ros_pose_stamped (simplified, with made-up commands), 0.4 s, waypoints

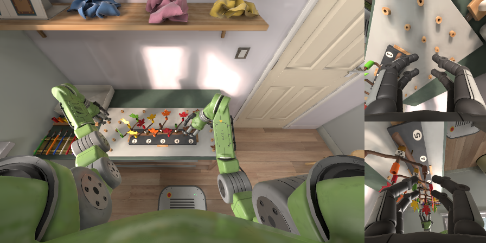R 436 -29 1043, 7 47 -88, -99 17 2, 27, tips 18 -21 146, 18 21 146, -18 21 147, -18 -22 147. L 549 496 984, 12 -17 -98, 81 59 0, 27, tips 19 21 147, 18 -22 147, -18 -21 147, -18 21 147. Base. Head 0 57. Camera 104 2 1632, 54 0 -84, 0 -100 0
right_pose: {position: {x: 0.4358, y: -0.0291, z: 1.0428}, orientation: {x: -0.623, y: 0.743, z: 0.163, w: 0.182}}
right_gripper: {position: 0.0267}
right_thumb: {thumb_x: 0.0182, thumb_y: -0.0215, thumb_z: 0.1464}
right_index: {index_x: 0.0184, index_y: 0.0212, index_z: 0.1463}
right_middle: {middle_x: -0.0184, middle_y: 0.0211, middle_z: 0.1468}
right_ring: {ring_x: -0.0184, ring_y: -0.0218, ring_z: 0.1469}
left_pose: {position: {x: 0.5488, y: 0.4963, z: 0.9835}, orientation: {x: 0.453, y: 0.886, z: -0.047, w: 0.093}}
left_gripper: {position: 0.0271}
left_thumb: {thumb_x: 0.0186, thumb_y: 0.0213, thumb_z: 0.1467}
left_index: {index_x: 0.0184, index_y: -0.0218, index_z: 0.1467}
left_middle: {middle_x: -0.0184, middle_y: -0.0211, middle_z: 0.1471}
left_ring: {ring_x: -0.0184, ring_y: 0.0214, ring_z: 0.1470}
base: {forward: 0.0000, left: 0.0000, turn_left: 0.000}
head: {pan: 0.000, tilt: 0.995}

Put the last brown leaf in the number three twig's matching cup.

right_pose: {position: {x: 0.4402, y: -0.0391, z: 1.1003}, orientation: {x: -0.633, y: 0.737, z: 0.161, w: 0.176}}
right_thumb: {thumb_x: 0.0182, thumb_y: -0.0211, thumb_z: 0.1459}
right_index: {index_x: 0.0184, index_y: 0.0214, index_z: 0.1462}
right_middle: {middle_x: -0.0184, middle_y: 0.0213, middle_z: 0.1468}
right_ring: {ring_x: -0.0184, ring_y: -0.0220, ring_z: 0.1469}
left_pose: {position: {x: 0.5488, y: 0.4961, z: 0.9837}, orientation: {x: 0.453, y: 0.886, z: -0.046, w: 0.092}}
left_gripper: {position: 0.0274}
left_thumb: {thumb_x: 0.0186, thumb_y: 0.0211, thumb_z: 0.1467}
left_middle: {middle_x: -0.0184, middle_y: -0.0212, middle_z: 0.1470}
left_ring: {ring_x: -0.0184, ring_y: 0.0215, ring_z: 0.1470}
head: {pan: -0.001, tilt: 0.996}
